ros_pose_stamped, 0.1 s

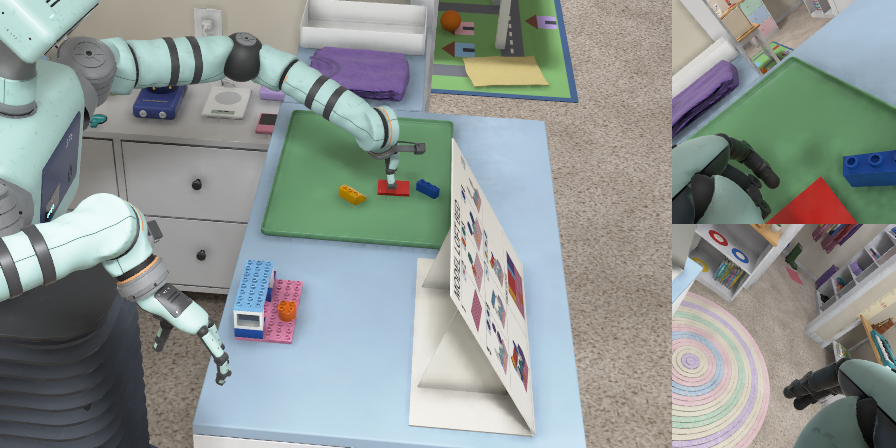R 414 -390 272, 0 0 -100, 93 -38 0, 81, tips 13 -10 103, 18 89 104, 3 90 105. L 633 425 30, 17 0 -99, 4 -100 1, 35, tips 13 -7 94, 13 -72 94, 5 -37 62. Base. Camera 680 -1354 1204, -7 81 -59, 99 11 3
right_pose: {position: {x: 0.4136, y: -0.3899, z: 0.2718}, orientation: {x: -0.830, y: -0.558, z: 0.000, w: 0.001}}
right_gripper: {position: 0.0806}
right_thumb: {thumb_x: 0.0127, thumb_y: -0.0104, thumb_z: 0.1033}
right_index: {index_x: 0.0178, index_y: 0.0890, index_z: 0.1043}
right_middle: {middle_x: 0.0034, middle_y: 0.0896, middle_z: 0.1053}
left_pose: {position: {x: 0.6334, y: 0.4252, z: 0.0302}, orientation: {x: 0.996, y: 0.020, z: 0.083, w: 0.002}}
left_gripper: {position: 0.0349}
left_thumb: {thumb_x: 0.0126, thumb_y: -0.0067, thumb_z: 0.0936}
left_index: {index_x: 0.0128, index_y: -0.0716, index_z: 0.0941}
left_middle: {middle_x: 0.0054, middle_y: -0.0367, middle_z: 0.0621}
base: {forward: 0.0000, left: 0.0000, turn_left: 0.000}

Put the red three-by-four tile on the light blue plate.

right_pose: {position: {x: 0.4132, y: -0.3901, z: 0.2718}, orientation: {x: -0.830, y: -0.558, z: 0.000, w: 0.001}}
right_thumb: {thumb_x: 0.0126, thumb_y: -0.0103, thumb_z: 0.1033}
left_pose: {position: {x: 0.6351, y: 0.4281, z: 0.0226}, orientation: {x: 0.996, y: 0.024, z: 0.088, w: -0.002}}
left_gripper: {position: 0.0355}
left_thumb: {thumb_x: 0.0125, thumb_y: -0.0067, thumb_z: 0.0936}
left_middle: {middle_x: 0.0054, middle_y: -0.0367, middle_z: 0.0616}
